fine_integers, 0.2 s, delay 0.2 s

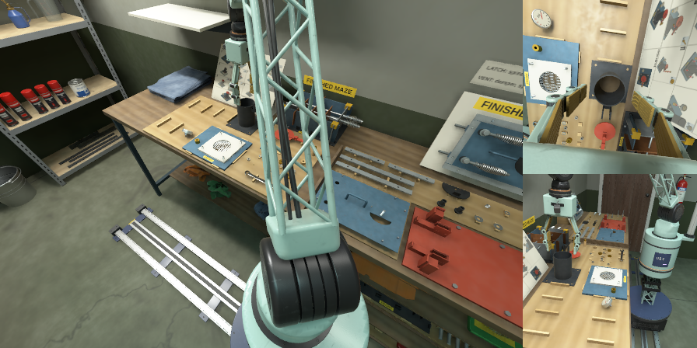R 621 -617 165, 0 0 -100, -1 -100 0, 115. Base. Camera 24 144 678, 37 -56 -74, -83 -55 0
62055,-61658,16458,-31414,112,35,11455,0,0,0

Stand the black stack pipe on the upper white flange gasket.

62005,-61588,12549,-31418,115,24,11449,21,1,0
